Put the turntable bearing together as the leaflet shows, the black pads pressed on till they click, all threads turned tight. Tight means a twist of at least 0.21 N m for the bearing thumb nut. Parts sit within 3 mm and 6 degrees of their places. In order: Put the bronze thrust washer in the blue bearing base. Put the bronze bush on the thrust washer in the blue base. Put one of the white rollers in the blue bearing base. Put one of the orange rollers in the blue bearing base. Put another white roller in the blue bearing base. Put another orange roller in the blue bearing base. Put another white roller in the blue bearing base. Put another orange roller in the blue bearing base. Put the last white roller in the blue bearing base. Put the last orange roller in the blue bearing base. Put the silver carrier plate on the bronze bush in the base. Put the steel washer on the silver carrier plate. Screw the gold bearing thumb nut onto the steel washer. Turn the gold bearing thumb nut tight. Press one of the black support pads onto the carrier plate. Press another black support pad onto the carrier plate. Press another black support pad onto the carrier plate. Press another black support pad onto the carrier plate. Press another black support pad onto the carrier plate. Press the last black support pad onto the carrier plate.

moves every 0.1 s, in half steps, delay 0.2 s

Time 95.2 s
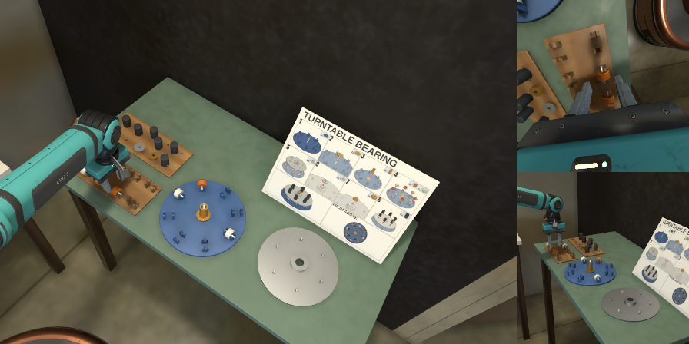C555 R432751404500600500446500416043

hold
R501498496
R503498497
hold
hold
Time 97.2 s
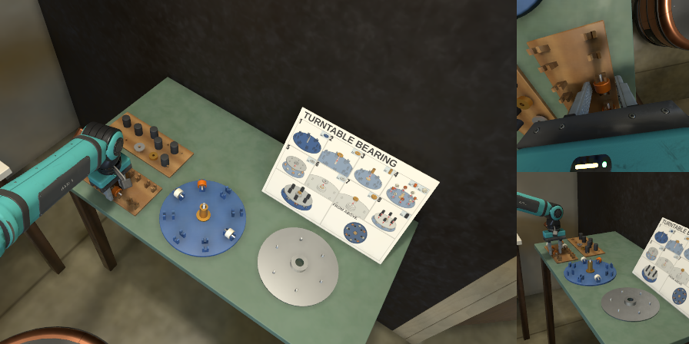C555 R432761403500600500445500417043

R501498498502500501460
R501498498502500501460
R501498498500500500467
hold
hold
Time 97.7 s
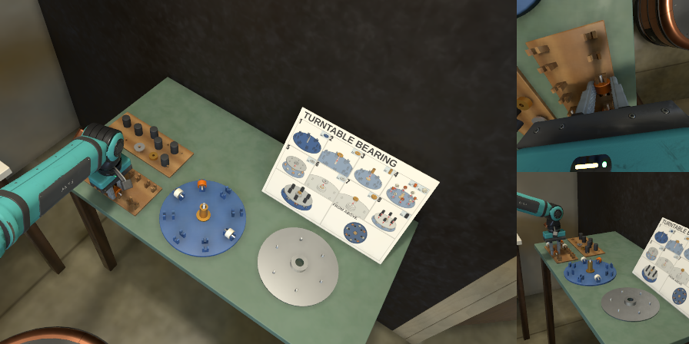C555 R432762403500600500445500417027

hold
R499484498
R499466498
R499434498502502501500
R506406495500506500500
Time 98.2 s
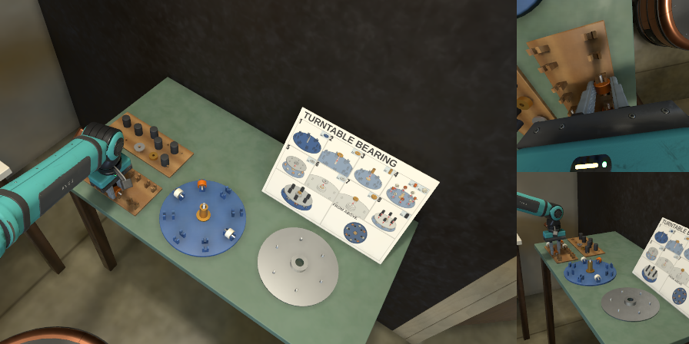C555 R432761403500600500445500416027

R528390481500516500500
R556390466500528500500
R591422445500538500500
R616460431500542500500
R630488425498544499500
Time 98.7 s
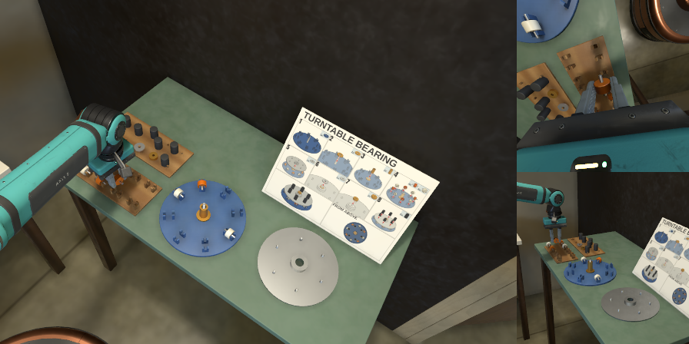C555 R438740399500600500435500424027

R633498422499546498500
R633500422499546498500
R633500422499546498500
R633500422499544498500
R633504422499544498500
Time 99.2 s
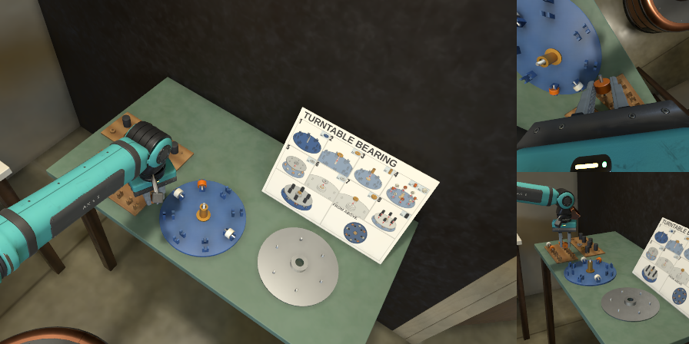C555 R467737383499600501413499451027

R630516423499544498500
R620536430499542498500
R585566450499530498500
R546586472499518498500
R516580488
